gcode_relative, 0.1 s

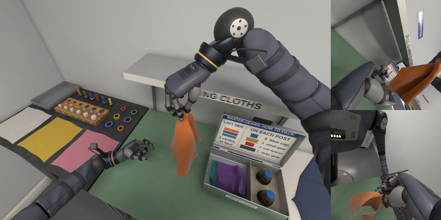R 411 -41 447, 0 0 -100, -31 95 0, 0, tips 14 39 125, 25 48 125, 6 50 126, -11 43 56, -22 42 51. L 448 72 193, -39 -90 19, -92 40 0, 35, tips 15 -22 125, 24 -72 125, 6 -72 125, -10 -40 66, -21 -39 59. Head 0 43. Camera 133 0 721, 73 0 -68, 0 -100 0

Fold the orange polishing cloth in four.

T1 G91 G1 X-0.1 Y0.0 Z1.9 A0.0 B0.0 C1.1 S0.0
T2 G91 G1 X1.3 Y-9.8 Z-3.1 A-1.8 B0.7 C-0.3 S34.8
